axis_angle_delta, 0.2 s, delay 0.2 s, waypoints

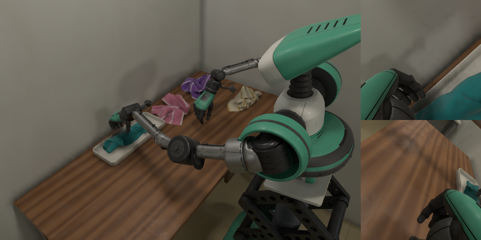R 455 -111 861, 0 -1 -100, 17 99 -1, 13, tips 15 27 124, 15 66 125, 7 44 74, -10 40 66, -21 39 60. L 764 128 841, 12 -2 -99, -97 21 -12, 39, tips 15 -21 124, 21 -74 125, 4 -76 125, -12 -76 122, -28 -78 109. Base. Camera -70 814 1708, 46 -63 -62, -83 -56 -4

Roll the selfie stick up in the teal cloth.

right position: -0.1 0.0 0.0; rotation: -0.03 -0.73 -0.69 0.2; thumb: 0.0 0.0 0.0; index: 0.0 0.1 0.0; middle: 0.0 0.0 0.0; ring: 0.0 0.0 0.0; little: 0.0 0.0 0.0
left position: 0.1 0.0 -0.4; rotation: 0.50 -0.80 0.32 0.1; gripper: 4.3; thumb: 0.0 0.4 0.1; index: 0.0 -0.1 0.1; ring: 0.0 0.0 0.0; little: 0.0 0.0 0.0
base: 0.1 0.0 0.0
